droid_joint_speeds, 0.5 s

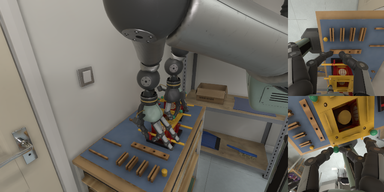R joints 114 -5 -110 105 -64 19 -55, 391 84 196, -1 -3 -100, -26 -96 3, 12, tips 0 -15 145, 23 78 145, 0 14 146, -23 86 142. L joints 122 51 -128 128 -68 8 -22, 419 259 187, 0 0 -100, 100 -9 0, 14, tips 0 17 145, 23 -99 133, 0 -15 146, -23 -103 129. Torso joints 790. Base. Camera 188 670 556, 48 -79 -39, -86 -51 -5

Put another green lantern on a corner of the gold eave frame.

[-0.07, -0.04, -0.01, -0.07, -0.02, -0.05, -0.02, 1.00, 0.000, 0.000, 0.000, 0.000, 0.000, 0.000, 0.000, 0.000, 0.000, 0.000, 0.000, 0.000, 0.00, 0.00, 0.00, 0.00, 0.00, 0.00, 0.00, 0.89, 0.000, 0.000, 0.000, 0.000, 0.000, 0.000, 0.000, 0.000, 0.000, 0.000, 0.000, 0.000, 0.000, 0.000, 0.000, 0.000]
